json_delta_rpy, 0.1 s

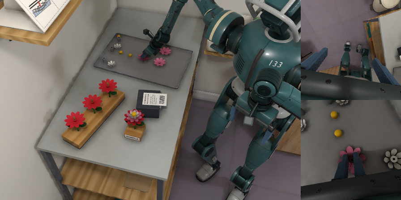R 114 -656 25, 18 -53 -83, -95 -32 0, 14. L 390 147 400, 0 0 -100, 0 -100 0, 110. Base. Camera 997 346 1197, -44 -47 -76, -73 68 0

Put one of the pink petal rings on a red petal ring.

{"right": {"position": {"x": 0.9, "y": -0.2, "z": 6.0}, "grip": 0.00}}
